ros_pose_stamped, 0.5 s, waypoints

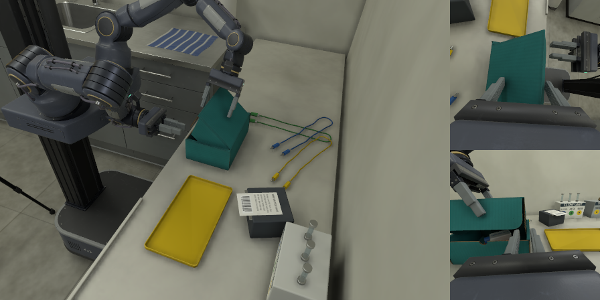R 477 -104 114, 100 1 -3, 2 -100 5, 22. L 566 1 152, -14 -47 -87, -99 1 15, 86. Base. Camera 838 -819 720, -21 73 -66, 95 32 6
right_pose: {position: {x: 0.4775, y: -0.1037, z: 0.1141}, orientation: {x: 0.718, y: 0.022, z: 0.695, w: 0.011}}
right_gripper: {position: 0.0225}
left_pose: {position: {x: 0.5656, y: 0.0009, z: 0.1523}, orientation: {x: 0.692, y: -0.676, z: 0.117, w: 0.225}}
left_gripper: {position: 0.0859}
base: {forward: 0.0000, left: 0.0000, turn_left: 0.000}

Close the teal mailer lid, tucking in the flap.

right_pose: {position: {x: 0.4935, y: -0.1510, z: 0.1341}, orientation: {x: 0.686, y: 0.194, z: 0.700, w: 0.040}}
right_gripper: {position: 0.0255}
left_pose: {position: {x: 0.5656, y: 0.0009, z: 0.1383}, orientation: {x: 0.681, y: -0.691, z: 0.171, w: 0.170}}
left_gripper: {position: 0.0755}
